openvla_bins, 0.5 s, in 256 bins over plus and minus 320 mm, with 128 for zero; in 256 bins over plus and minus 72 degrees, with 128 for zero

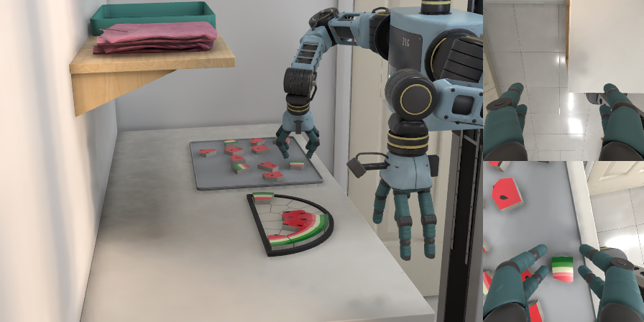R 155 -31 1820, 4 78 62, 100 0 -6, 45, tips 19 -31 131, 19 30 131, -19 31 131, -19 -31 131. L 252 111 1034, 2 95 32, -12 -31 94, 112, tips 19 66 131, 19 -66 131, -19 -66 131, -19 66 131. Base. Camera 602, -2 -95 -32

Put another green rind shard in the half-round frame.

127 134 129 128 128 128 104 128 128 128 128 128 128 128 128 128 128 128 128 128 128 128 128 128 128 255 128 128 128 128 128 128 128 128 128 128 128 128 128 128 128
